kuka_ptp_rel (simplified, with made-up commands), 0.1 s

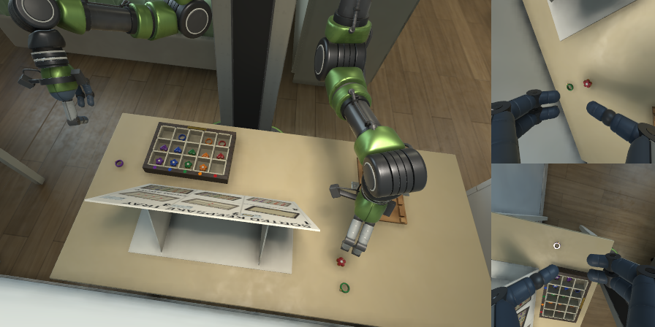R joints 46 -17 133 35 -95 126, 322 -380 173, 0 0 -100, -95 -30 0, 37, tips 0 -28 130, 12 26 130, -12 26 131. L joints 9 5 101 -13 -111 -33, 548 296 114, 51 -6 -86, -78 38 -50, 34, tips 0 26 129, 12 -25 131, -12 -25 131. Torso joints 686. Base. Camera 716 54 730, -48 -3 -88, -11 99 3

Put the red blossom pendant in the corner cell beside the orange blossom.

R: PTP_REL {A1 0.08, A2 -0.01, A3 -0.01, A4 0.05, A5 -0.02, A6 -0.06}
R: GRIP(36.8)
L: PTP_REL {A1 -0.73, A2 3.87, A3 -8.82, A4 -2.88, A5 1.67, A6 -3.53}
